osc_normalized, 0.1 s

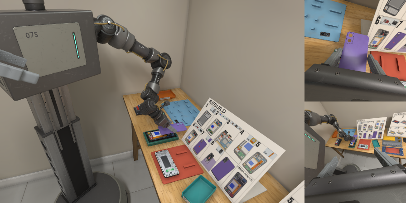R 368 -168 590, 10 81 -57, 99 -14 -3, 110. L 397 430 83, 44 54 -72, 79 -61 4, 77. Base. Camera 805 -266 719, -54 67 -51, 77 64 2

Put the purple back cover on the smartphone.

[0.000, 0.000, 0.000, 0.000, 0.000, 0.000, -1.00, -0.029, -0.031, -0.004, 0.003, -0.001, 0.008, -0.32, 0.000, 0.000, 0.000]
